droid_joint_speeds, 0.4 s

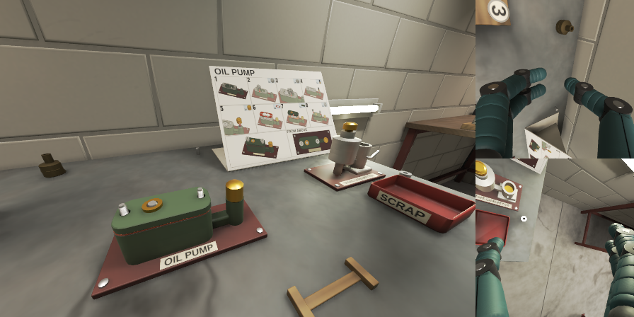R joints 60 97 -11 118 -99 96 -92, 474 -409 1134, 53 -20 -82, 52 -70 50, 126, tips 0 -75 146, 12 74 147, -12 74 147. L joints 75 110 -47 134 -100 71 75, 442 369 1038, 52 13 -84, 79 31 53, 22, tips 0 21 144, 12 -18 146, -12 -19 146. Torso joints 445. Base. Camera 197 -1 1021, 92 -1 -39, -2 -100 0

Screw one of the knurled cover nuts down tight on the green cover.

[0.00, 0.00, 0.00, 0.00, 0.00, 0.00, 0.00, 0.00, 0.000, 0.000, 0.000, 0.000, 0.000, 0.000, 0.000, 0.000, 0.000, -0.12, 0.17, -0.11, -0.56, 0.42, -0.22, -0.78, 0.77, 0.000, 0.000, 0.000, 0.000, 0.000, 0.000, 0.000, 0.000, 0.000, 0.000, 0.000, 0.000, 0.000]
